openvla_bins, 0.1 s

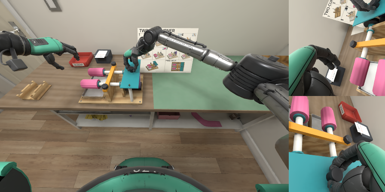R -72 -153 545, -5 58 81, -86 -44 26, 14, tips 15 31 124, 24 60 126, 6 59 125, -10 42 56, -22 42 51. L -349 -157 445, -7 24 97, -69 69 -23, 63, tips 15 -8 124, 23 -85 125, 6 -86 125, -10 -41 66, -22 -39 59. Base. Head 0 46. Camera 494, 0 -62 -78

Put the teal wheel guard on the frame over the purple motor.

128 128 128 128 128 128 49 128 126 128 128 129 128 128 129 128 128 128 128 128 128 128 128 128 128 128 128 128 167 128 128 128 128 128 128 128 128 128 128 128 128 128 128 128 128 128 128 128 128
